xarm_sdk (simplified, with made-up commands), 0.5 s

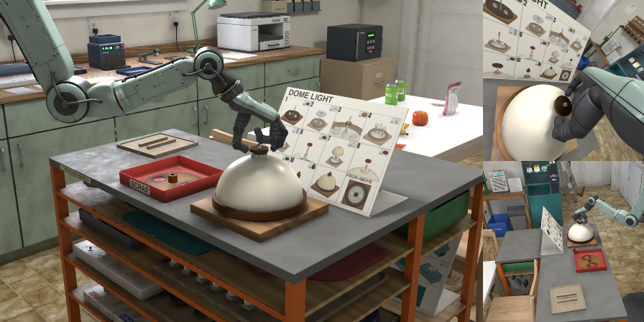R 653 -158 171, 0 0 -100, 97 -26 0, 34, tips 20 19 134, 21 93 135, 8 52 88, -13 49 79. Base. Camera 148 -1456 606, 32 90 -31, 94 -33 -1
arm.set_servo_cartesian([653.4, -157.7, 170.8, 179.9, -0.1, 75.1])
arm.set_gripper_position(251)
arm.move_thumb(20.3, 19.4, 134.1)
arm.move_index(20.9, 93.0, 134.8)
arm.move_middle(8.2, 52.1, 88.4)
arm.move_ring(-13.4, 48.8, 78.7)
base.move(0.0, 0.0, 0.0)

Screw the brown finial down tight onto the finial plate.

arm.set_servo_cartesian([653.4, -157.8, 209.1, 179.9, -0.1, 75.1])
arm.set_gripper_position(257)
arm.move_thumb(20.2, 18.6, 133.3)
arm.move_index(21.4, 92.6, 134.3)
arm.move_middle(8.2, 52.9, 89.6)
arm.move_ring(-13.4, 48.7, 79.9)
